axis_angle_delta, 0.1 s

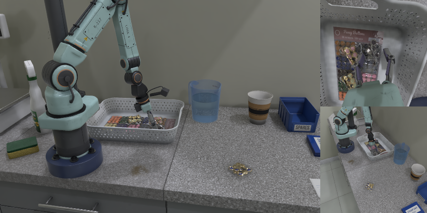R 206 217 33, 29 12 -95, 39 -92 0, 52. Camera 451 -690 521, -22 89 -40, 97 22 -4

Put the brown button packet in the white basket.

position: 0.0 0.0 2.8; rotation: 0.54 0.14 -0.83 0.1; gripper: 9.2
